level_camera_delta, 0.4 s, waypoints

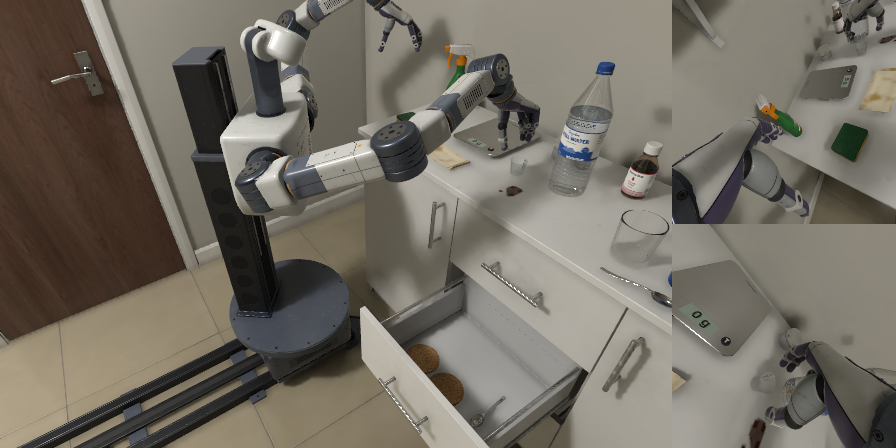R 435 539 991, 13 97 -22, 85 0 52, 63, tips 15 8 124, 24 86 125, 7 85 125, -10 40 66, -21 39 59. L 180 413 1421, 0 100 0, -99 0 13, 96, tips 15 12 123, 21 -106 124, 4 -106 125, -13 -107 122, -28 -104 102. Base. Camera 1113, -4 62 78, 100 6 0

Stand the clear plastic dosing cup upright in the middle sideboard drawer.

R517536499500500500494t500503500i500497500m500497500r500500500l500500500 B500500500
